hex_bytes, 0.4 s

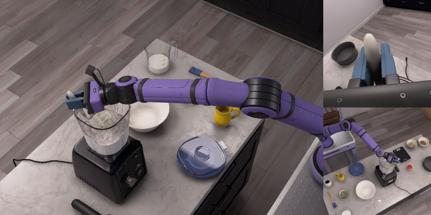R -298 1114 943, -98 17 -10, -9 7 99, 14. Camera 1574, -1 77 64, 100 1 0

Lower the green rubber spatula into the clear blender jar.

7FD80A7FB80381E7F287A
